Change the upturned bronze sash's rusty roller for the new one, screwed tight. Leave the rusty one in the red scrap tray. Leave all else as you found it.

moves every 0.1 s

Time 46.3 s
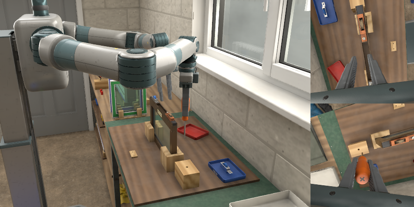C521 R529619524499600499514501599027e486551452 L511622577508600496403507476030e470566659

R507553479 L501510457505513509500
R502553491500502499500 L500511472503509506500
R500548497 L500511486
R499535501 L499508496
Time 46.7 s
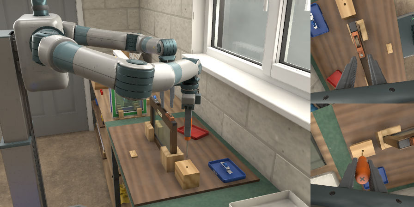C521 R531638520499600500517501599027e484557450 L512626567500600500401500486030e472565643

R498523501
R498512501500500500500
hold
hold
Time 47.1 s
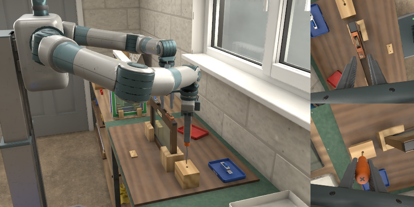C521 R531643520499600499517501599027e484560451 L512627567500600500401500486030e472566642

hold
hold
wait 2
R499498502
R499497502 L499499502
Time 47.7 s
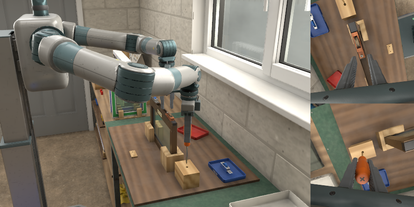C521 R531643520499600500517501599027e484560451 L512627567500600500401500486030e472566642

hold
hold
L498498501
R498499501
hold
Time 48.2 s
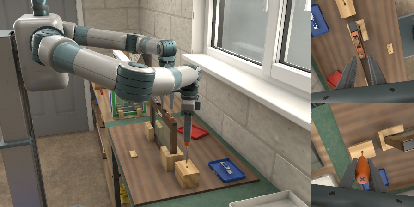C521 R531642520499600500517501599027e484560451 L512627567500600500401500486030e472566643

R499502501
R500508500
R500512500
R499514500
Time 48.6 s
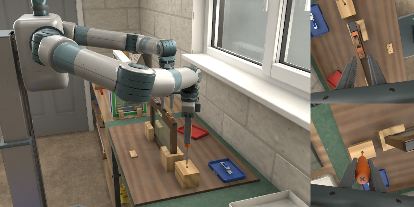C521 R531645520499600500517501599027e484561451 L512627567500600500401500486030e472566643

R498514500
R498513501
R499510501
hold
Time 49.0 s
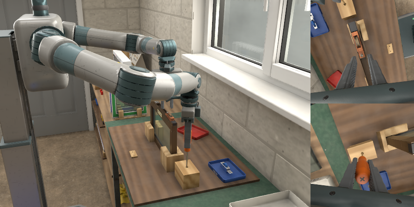C521 R531649520499600499517501599027e485563452 L512626567500600500401500486030e472566643

hold
R499505500501500500500
hold
hold
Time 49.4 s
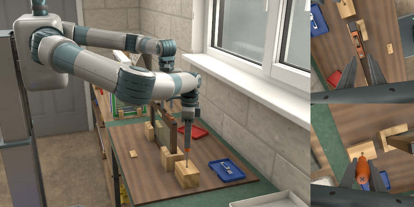C521 R531649520499600500516501599027e485563452 L512627567500600500401500486030e472566642

R500501500
R501498500
R502498500
R500500500
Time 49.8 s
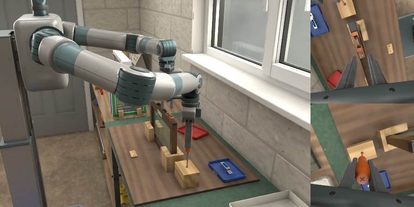C521 R532649520499600500516500599027e485563452 L512627567500600500401500486030e472566643

R497500500
R495500501
R493499501500500499500
R493499502
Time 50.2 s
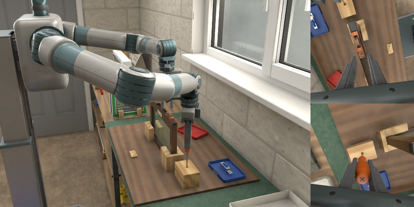C521 R531650520500600500517500599027e484563451 L512627567500600500401500486030e472566643

R496501501
R500502501
R501502500
hold
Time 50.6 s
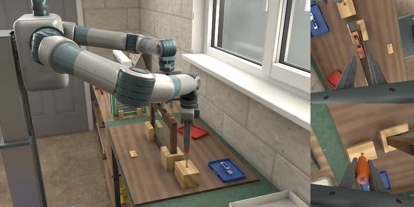C521 R531651520500600500516500599027e484564451 L512627567500600500401500486030e472566643

hold
hold
R499506501 L499504500501500500500
R499514501e503505505 L499509500
R499522501e504508507 L499512499
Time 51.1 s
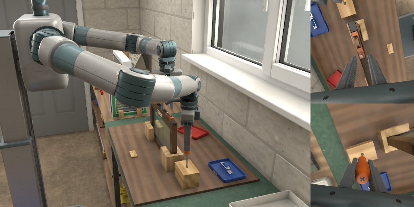C521 R531653520499600500517500599027e484565452 L512628567500600501401500486030e472566642

R499524500e503509506 L499511500500499500500
R499523500 L499510500
R499518500 L499508501
R499510501 L498505501
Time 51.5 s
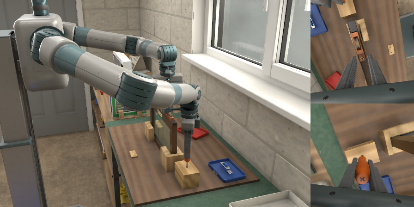C521 R531661520499600500517500599027e485567453 L512632567500600501401500485030e472569641

L498502501
hold
hold
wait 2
L499499500500500500470
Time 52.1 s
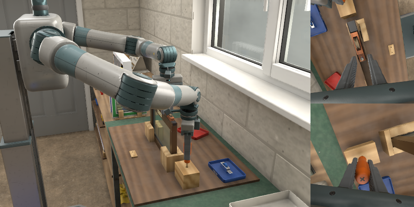C521 R531663520500600500517500599027e485568454 L512633567500600501401500485030e472569642

hold
hold
hold
L498499501500496500500
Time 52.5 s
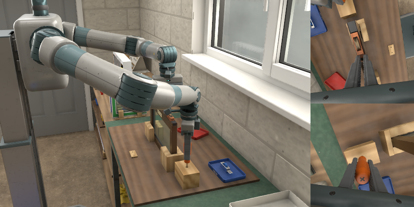C521 R531663520500600500517500599027e485568454 L512633566500600501401500485008e472569641

L498498501500489500500
L498498501500482500500
L498497501500479500500
L498496501500482500500
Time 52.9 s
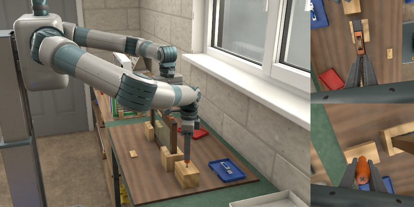C521 R531663520500600500517500599027e485568454 L512633567500600501405500468008e472570641

L498494501500488500500
L498493501500493499500
hold
hold
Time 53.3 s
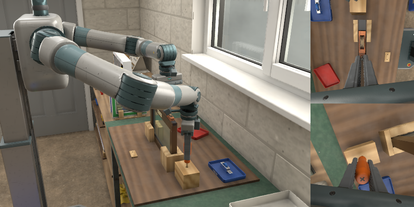C521 R531663520500600500517500599027e485568454 L512631567500600501410501457008e472569641

hold
L499499500
hold
R499499500500500500519 L499493500
L498483501
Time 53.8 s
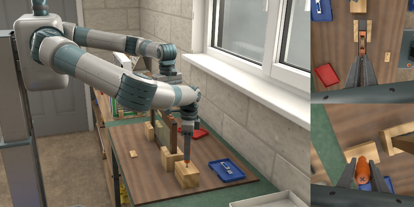C521 R531663520500600500517500599046e485568454 L512630567500600501410501457008e472569641

R499493501 L498475509499499498500
R498483501 L497473524498497494500
R498468501 L496476541497495490500
R498455502 L495481553496493488500
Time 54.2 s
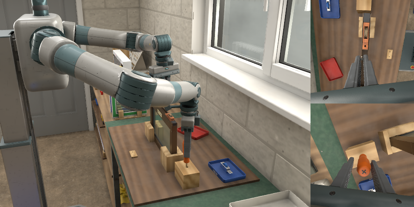C521 R531656520500600500517500599046e485566453 L511621575509600499412507453008e471565651

R498446504500502501500 L495484559496492486500
R495444507501506503500 L496486560497492486500e479504567
R492452512502511505500 L496486560497493485500
R490467517502515507500 L496486560498493485500
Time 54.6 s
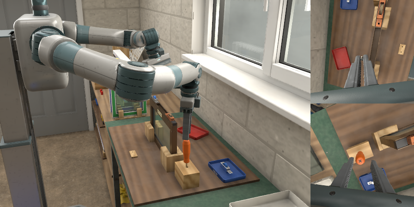C521 R530638523496600502525499597046e484559451 L510616597527596496419520445008e464566675

R488480520503518509500 L495486560498492485500
R488487522503519510500 L495486561498492485500
R487489522504520509500e508499510 L495487560498492486500
R487490523504520508500e507499509 L495487556499493486500
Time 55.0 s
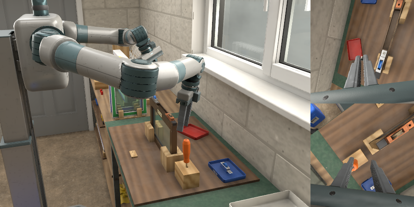C521 R526633530486599508547500588046e487559454 L509612618545589497430533437008e452566697

R487490523505519508500e504499505 L496488548499494488500
R488490524506519508500 L496490537499495490500
R489490523507519508500 L497493525500497494500
R489490524507520507500 L498496513500498497500
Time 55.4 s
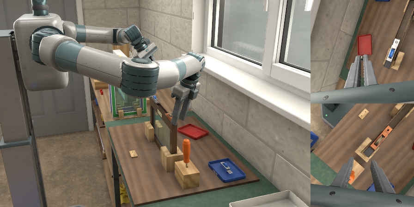C521 R522630539480596519567499574046e488558455 L508609630555584499437540433008e442567709

R489490523507520507500
R489489524508520506500
R489489524508519506500
R489489524508519505500
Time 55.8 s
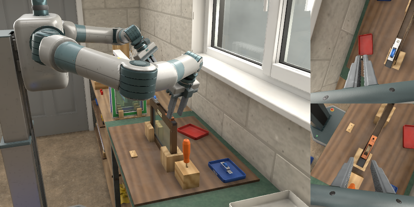C521 R518627547479592533583499556046e486559454 L508609631555584499438540432008e441566710

R490489524509519505500
R491489524509519504500
R492491522508518504500
R492494519507515503500
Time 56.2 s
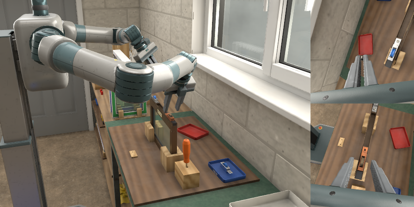C521 R515624555483587546594500535046e484560451 L508609631555584499438540432008e441566709

R495499514505511502500
R496506508503506501500
R498509503
hold
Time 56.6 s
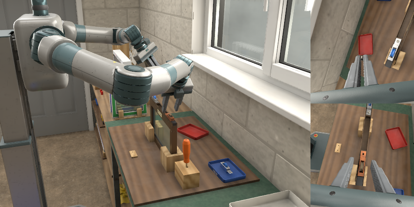C521 R515626557485585550596500528046e483562450 L508609631555584499438540432008e441566709

hold
hold
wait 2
R499504501501500500500
R499508501501501501500
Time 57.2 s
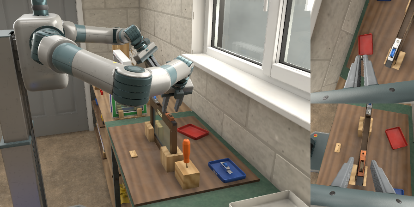C521 R515626557485585550596500528046e482563449 L508609631555584499438540432008e441566709

R499511500
R499511500e503502504
R499511500
R499509501
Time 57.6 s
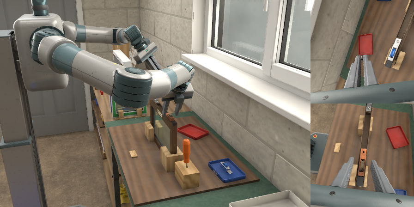C521 R515631557485585551596501528046e482564450 L508609631555584499438540432008e441567709

hold
hold
hold
hold
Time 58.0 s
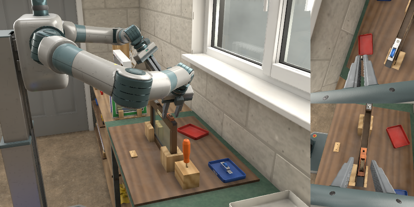C521 R515632557485585551596500528046e482564450 L508609631555584499438540432008e441567709

R499499501500500500460
R499499501500500500460
R499499501500500500470
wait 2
R498498500
R498491500
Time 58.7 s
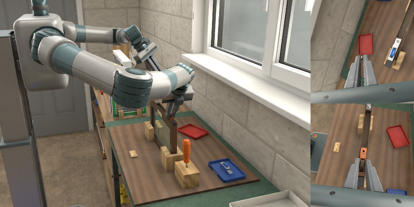C521 R515632557485585551596501528016e482564450 L508609631555584499438540432008e441567709

R498481500
R503479509500501499500
R510487524500503500500
R518501540500505500500
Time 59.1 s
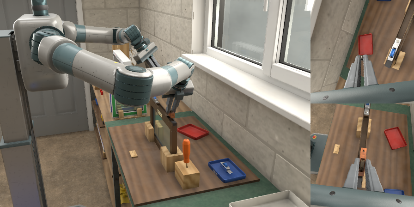C521 R516627560486585551596500526016e484563451 L508609631555584499438540432008e441567709

R523513550500507500500
R524520554500508499500
R524522554500508499500
R524522554500509499500e525512549
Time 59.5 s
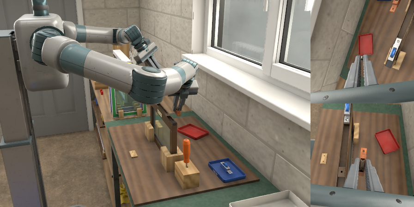C521 R525633578490585552598501518016e494567467 L508609631555584499438540432008e441567709

R524522553500509499500
R525523553500509499500
R525524553500508499500
R524529551500508499500
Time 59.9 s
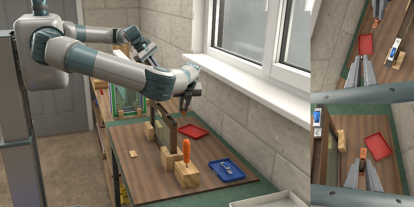C521 R534641597495585553600501508016e501572485 L508609631555584499438540432008e441566709

R522534548500508499500
R520539544500509499500
R519542541500509499500
R518545539500509499500
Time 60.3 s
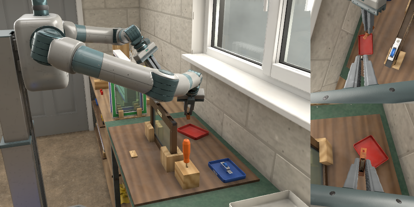C521 R541655614500585553600501498016e504580503 L508609631555584499438540432008e441566709

R518546538500508499500
R517545536500508499500
R516541533500507499500
R512534525500506498500
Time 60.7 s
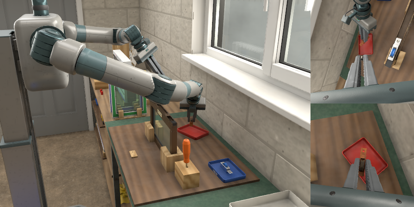C521 R548670627504585553599502489016e502589521 L508609631555584499438540432008e441566709

R507527515500504499500
R504518507
hold
R499503500500501499500
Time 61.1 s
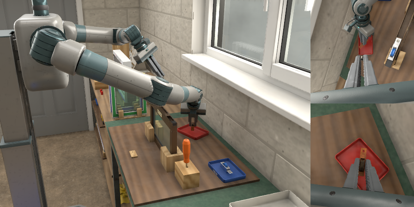C521 R550678632507585552599501486016e500593529 L508609631555584499438540432008e441566709

hold
hold
R499498499
R499501498
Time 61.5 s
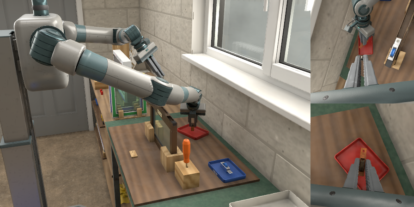C521 R550679631508585552599500485016e500593529 L508609631555584499438540432008e441566709

R500506497
R500511496
R499512497
R499512498
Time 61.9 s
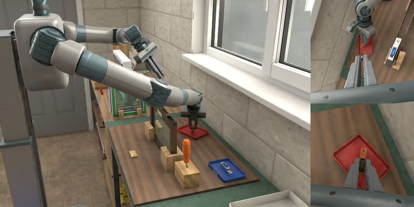C521 R550683631508585552599500485016e499595530 L508609631555584499438540432008e441566709

R498510500
R498508500
hold
R499500499
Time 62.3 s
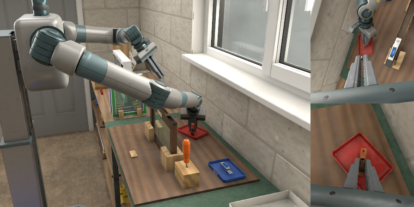C521 R550686631508585552599500485016e497597531 L508609631555584499438540432008e441566709

hold
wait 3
R499498498
R499498497
hold
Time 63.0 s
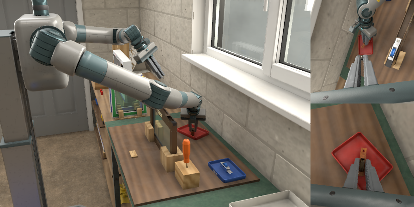C521 R550685630508585552599500485016e498597531 L508609631555584499438540432008e441566709

hold
hold
R499499500500500500530
hold
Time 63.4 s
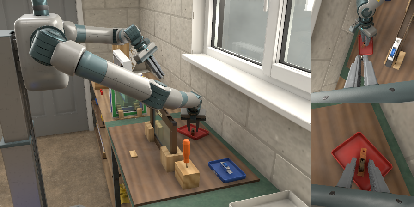C521 R550685630508585552599500485045e498597531 L508609631555584499438540432008e441566709

hold
hold
R498497499
R498487499
R500477498500501500500
